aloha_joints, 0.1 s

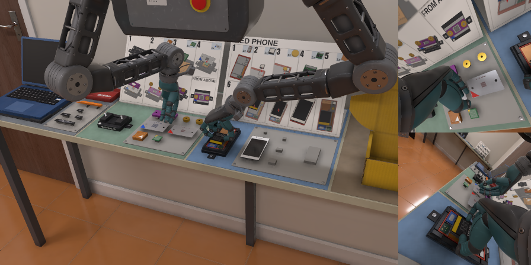R joints 14 39 -90 114 8 -39 1, 141 6 13, 9 -1 -100, 5 100 0, 23, tips 16 20 107, 17 72 107, 6 45 64, -10 43 56. L joints -36 15 -19 126 -6 -94 34, 154 193 54, -64 0 -77, -75 -24 62, 15, tips 15 -32 124, 21 -62 126, 4 -62 125, -12 -63 122. Torso joints 519. Camera -881 -403 743, 77 36 -54, 38 -92 -7
[-0.635, 0.258, -0.327, 2.208, -0.111, -1.642, 0.601, 0.16, 0.015, -0.032, 0.124, 0.021, -0.062, 0.126, 0.004, -0.062, 0.125, -0.012, -0.063, 0.122, 0.239, 0.684, -1.570, 1.993, 0.144, -0.673, 0.018, 0.24, 0.016, 0.020, 0.107, 0.017, 0.072, 0.107, 0.006, 0.045, 0.064, -0.010, 0.043, 0.056, 0.519]

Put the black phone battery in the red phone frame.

[-0.636, 0.258, -0.327, 2.208, -0.111, -1.642, 0.602, 0.16, 0.015, -0.031, 0.124, 0.021, -0.062, 0.125, 0.004, -0.062, 0.125, -0.013, -0.062, 0.122, 0.250, 0.697, -1.579, 1.982, 0.181, -0.618, 0.008, 0.08, 0.017, 0.027, 0.104, 0.017, 0.066, 0.106, 0.006, 0.045, 0.064, -0.010, 0.043, 0.056, 0.519]
